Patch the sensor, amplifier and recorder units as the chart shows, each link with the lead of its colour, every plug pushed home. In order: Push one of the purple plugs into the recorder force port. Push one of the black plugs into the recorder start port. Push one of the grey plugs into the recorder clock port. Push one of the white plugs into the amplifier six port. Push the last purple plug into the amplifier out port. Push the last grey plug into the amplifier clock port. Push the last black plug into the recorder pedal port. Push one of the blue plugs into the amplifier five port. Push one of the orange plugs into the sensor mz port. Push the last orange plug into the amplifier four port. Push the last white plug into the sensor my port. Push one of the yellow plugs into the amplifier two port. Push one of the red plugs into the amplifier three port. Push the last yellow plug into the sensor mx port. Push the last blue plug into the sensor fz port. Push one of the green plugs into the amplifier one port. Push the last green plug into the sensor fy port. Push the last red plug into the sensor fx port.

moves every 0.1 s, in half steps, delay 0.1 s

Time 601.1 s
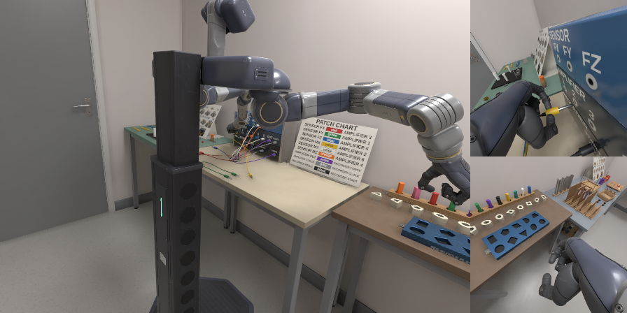C518 R626564387502590544590518460011t517529606i518565608m506543574r490540566l479539559e598511448 L506598672515588545564526428002t519467607i522444609m507454563r490457555l478458551e513514567

hold
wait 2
L496500502
L494500506
L492500510
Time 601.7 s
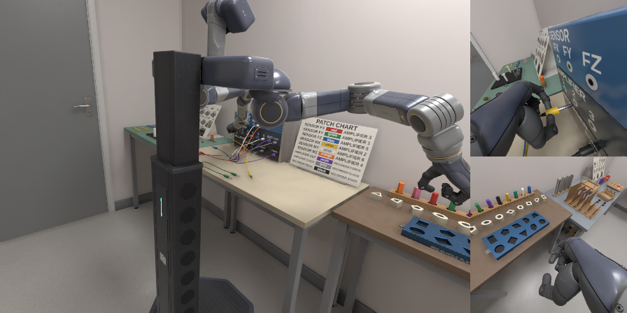C518 R626564387502590544590518460011t517529606i518565608m506543574r490540566l479539559e598511448 L505598673515588545564526428002t519467607i522444609m507454563r490457555l478458551e512514568

L496500508
L500500506e500510502
L504498504500496502500e502512500
L508498500498492502500e500510504
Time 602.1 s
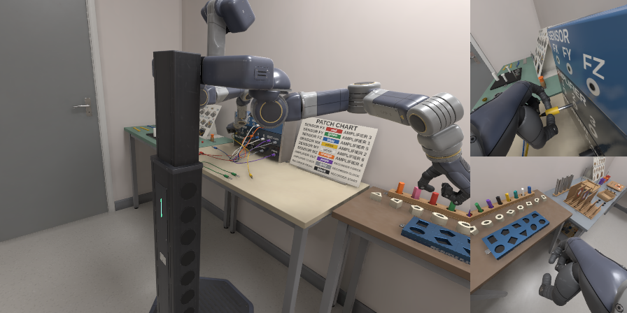C518 R626564387502590544590518460011t517529606i518565608m506543574r490540566l479539559e598511448 L506598674514588545565526429002t519467607i522444609m507454563r490457555l478458551e512516568

L508498498498486502500e498510506
L510496498498480502500e498512502
L508498498496482502500e498518506
L506498500496486502500t503486493i500514491e498518502
